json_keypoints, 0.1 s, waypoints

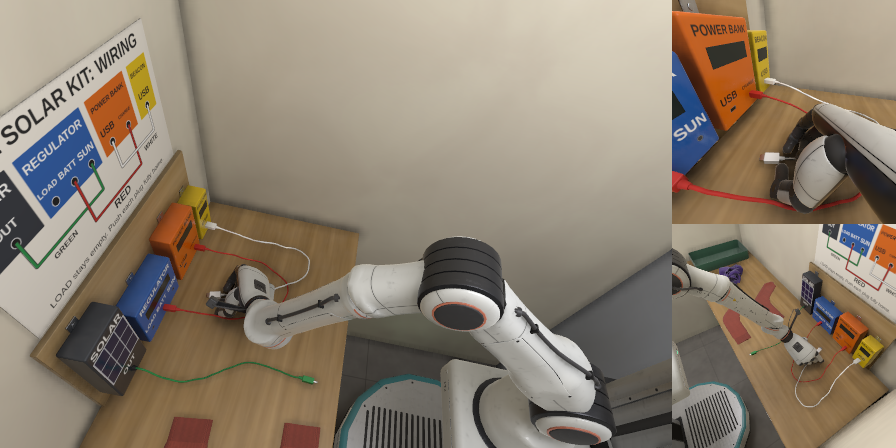R 764 -194 0, 56 0 -83, 2 -100 2, 10, tips 24 45 154, 25 89 157, 9 63 99, -14 58 88, -31 56 79. Camera 530 238 892, -2 -66 -75, -97 -15 16
{"arm": {"points": [697.1, -193.5, 99.5, 763.9, -179.0, -0.3, 764.5, -208.6, 0.2], "thumb": [24.0, 44.7, 154.3], "index": [24.6, 88.7, 157.2], "middle": [9.2, 62.5, 98.8], "ring": [-14.0, 57.8, 88.2], "little": [-30.8, 56.2, 79.4]}}

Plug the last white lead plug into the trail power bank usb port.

{"arm": {"points": [695.8, -194.4, 100.2, 761.9, -179.7, 0.1, 762.5, -209.0, 0.5], "thumb": [24.2, 44.5, 154.4], "index": [24.4, 88.5, 157.1], "middle": [9.2, 62.5, 101.8], "ring": [-14.0, 56.7, 92.9], "little": [-30.8, 56.7, 80.6]}}
